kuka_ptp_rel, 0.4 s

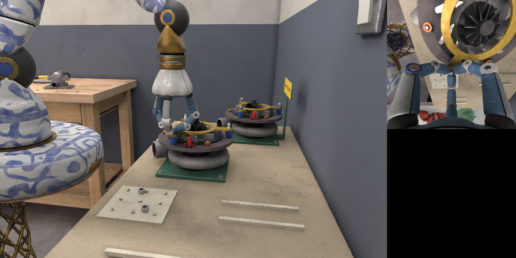R joints -37 16 -29 124 12 43 31, 415 69 113, 0 0 -100, 86 -51 0, 9, tips 0 -13 132, 11 5 132, -10 6 132. Torso joints 522. Base. Camera 580 -574 317, -17 94 -28, 98 18 1

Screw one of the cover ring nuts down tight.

PTP_REL {A1 -10.10, A2 2.36, A3 -11.91, A4 0.03, A5 6.37, A6 1.08, A7 43.70}
GRIP(0.0)
SET_index({index_x -1.1, index_y 1.3, index_z -0.3})
